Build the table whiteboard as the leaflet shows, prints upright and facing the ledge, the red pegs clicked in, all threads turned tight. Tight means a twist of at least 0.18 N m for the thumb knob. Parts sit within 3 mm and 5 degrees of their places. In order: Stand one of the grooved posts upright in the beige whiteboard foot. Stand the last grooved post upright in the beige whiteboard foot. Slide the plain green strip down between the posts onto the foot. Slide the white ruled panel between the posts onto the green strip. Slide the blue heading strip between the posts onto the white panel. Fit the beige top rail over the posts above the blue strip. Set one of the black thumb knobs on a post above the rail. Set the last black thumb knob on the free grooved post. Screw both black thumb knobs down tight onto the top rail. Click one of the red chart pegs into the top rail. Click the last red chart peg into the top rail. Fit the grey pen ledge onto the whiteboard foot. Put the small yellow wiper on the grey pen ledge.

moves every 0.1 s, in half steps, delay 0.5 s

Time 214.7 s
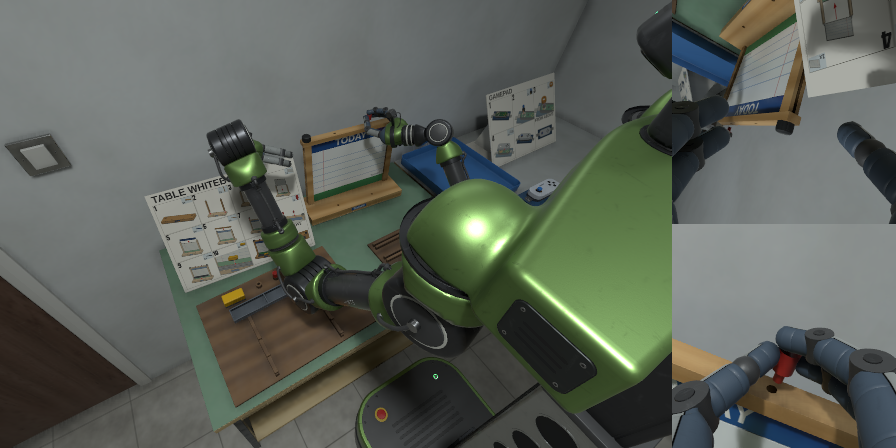C547 R527638493442501581574459554003t500489646i512504645m488514647e609680397 L461634437548563561414519548073t500545646i512456647m488455647e489662354

L593480579515534493500
L577482563512528493500
L556486545509520495500
L533492522
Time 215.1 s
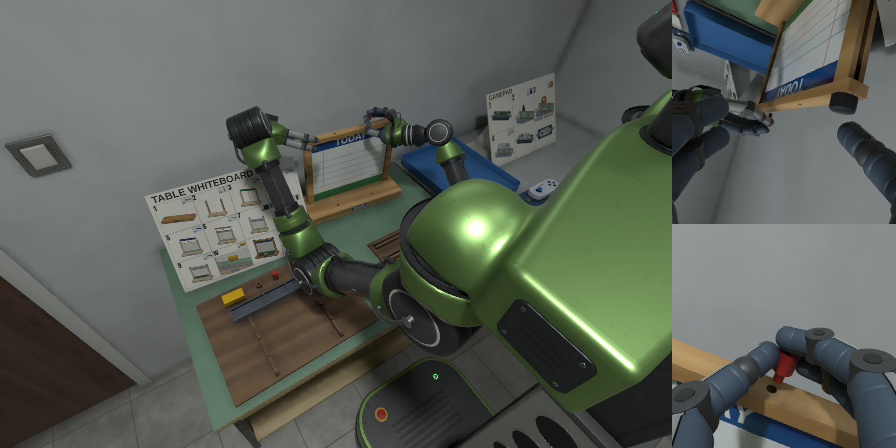C547 R527638493442501581574459554003t500489646i512504645m488514647e609680397 L478631451564555554428518567073t500545646i512456647m488455647e493658361

L515494509503504498500
hold
hold
hold
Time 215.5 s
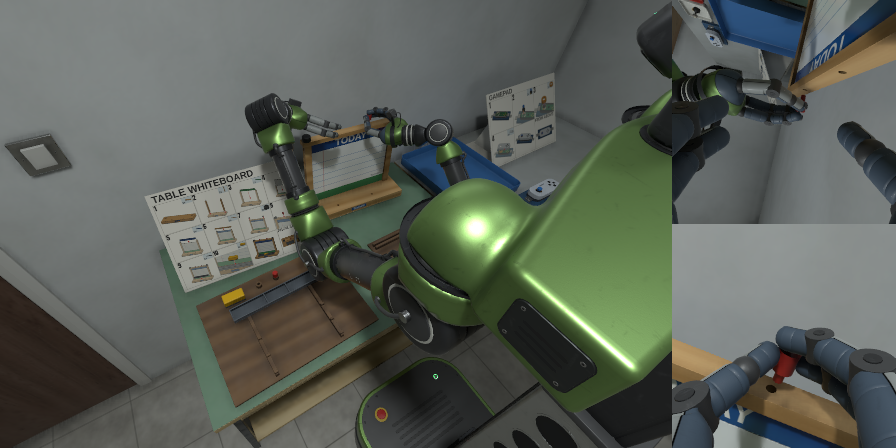C547 R527638493442501581574459554003t500489646i512504645m488514647e609680397 L494628465577548543444515582073t500545646i512456647m488455647e497653369

L501500497
hold
R501498497 L500500496
R498498497 L498500497
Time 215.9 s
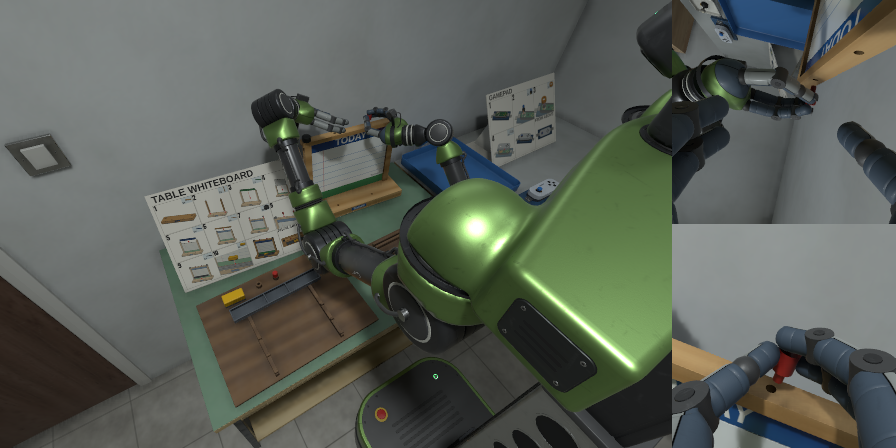C547 R527638493441501581574459554003t500489646i512504645m488514647e609680397 L498627468579545541449514585073t500545646i512456647m488455647e498652371

L498500497
hold
hold
hold
R502500496
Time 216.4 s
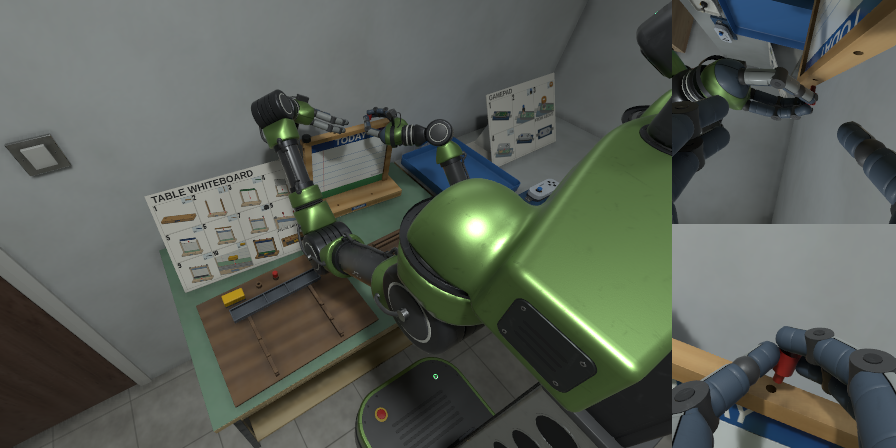C547 R527638493441501581574459554003t500489646i512504645m488514647e609680397 L498627468579545541449514585073t500545646i512456647m488455647e498652371

R502502496501500497500
R500506496
R500508496502500496500
R501512497
R501514497
R502514499
